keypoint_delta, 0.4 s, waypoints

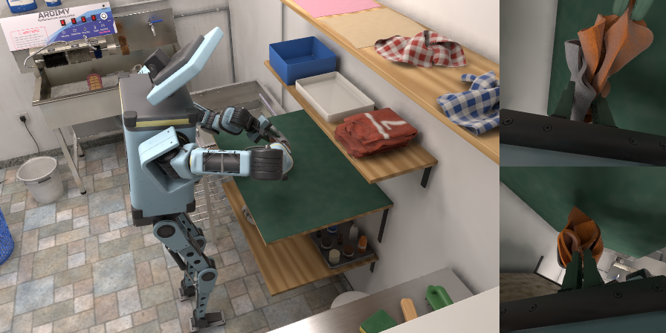R 65 1062 1365, 12 52 84, -81 54 -22, 5. L 56 1063 1476, 70 69 21, -65 73 -22, 25. Base. Camera 2092, -3 64 77, 100 5 0

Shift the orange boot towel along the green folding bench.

R502466500490509496496502497 L505465501482511494482524494 B500500500
